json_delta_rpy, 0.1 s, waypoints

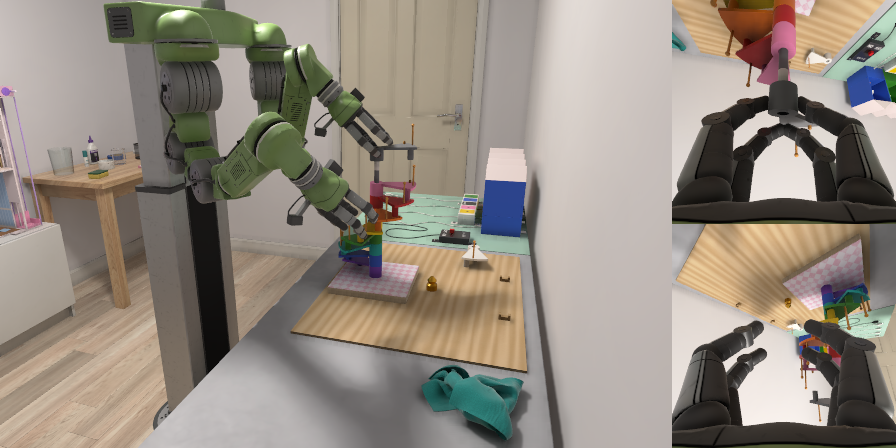R 497 -284 1012, 41 58 -71, -82 57 0, 44, tips 18 -30 147, 18 30 146, -18 29 146, -18 -30 147. L 494 -75 1131, 69 17 -70, -24 97 1, 23, tips 19 18 146, 18 -21 146, -18 -5 146, -18 5 146. Base. Camera 762 -1156 1310, -32 89 -31, 94 33 -1

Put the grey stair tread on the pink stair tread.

{"right": {"position": {"x": 0.9, "y": 0.2, "z": 0.2}, "rotation": {"roll": 0.0, "pitch": 0.4, "yaw": 0.2}, "thumb": {"thumb_x": 0.0, "thumb_y": -0.2, "thumb_z": 0.0}, "index": {"index_x": 0.0, "index_y": 0.5, "index_z": 0.3}, "middle": {"middle_x": 0.0, "middle_y": 0.1, "middle_z": -0.1}, "ring": {"ring_x": 0.0, "ring_y": 0.3, "ring_z": -0.1}}, "left": {"position": {"x": 0.2, "y": 0.2, "z": -22.8}, "rotation": {"roll": 0.2, "pitch": 0.7, "yaw": -0.7}, "grip": 0.07, "thumb": {"thumb_x": -0.1, "thumb_y": -21.9, "thumb_z": -9.9}, "index": {"index_x": 0.0, "index_y": 31.6, "index_z": -15.5}, "middle": {"middle_x": 0.0, "middle_y": 32.6, "middle_z": -22.2}, "ring": {"ring_x": 0.0, "ring_y": -32.6, "ring_z": -21.4}}, "base": {"forward": 0.0, "left": -0.2, "turn_left": 0.0}}
